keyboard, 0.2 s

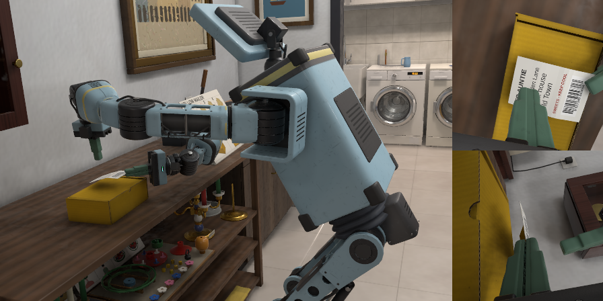R -339 430 1464, -90 -1 -44, 2 -100 -2, 0. L -435 371 1473, 5 99 12, 94 -1 -33, 0. Base. Camera 1344, -1 25 97, 100 5 0

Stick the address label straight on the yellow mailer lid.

R> f6 x1 L> f25 w2
